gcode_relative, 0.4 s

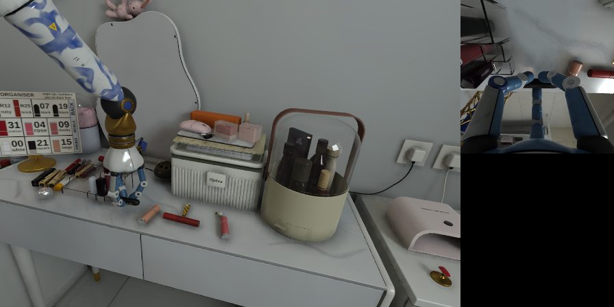R 539 -27 42, -1 -1 -100, 15 -99 0, 17, tips 0 -15 146, 11 4 145, -19 10 147. Base. Camera 370 -594 419, 63 67 -39, 75 -65 9

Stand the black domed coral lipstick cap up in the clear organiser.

G91 G1 X-30.9 Y1.8 Z-0.8 A-0.4 B1.4 C-37.4 S1.6
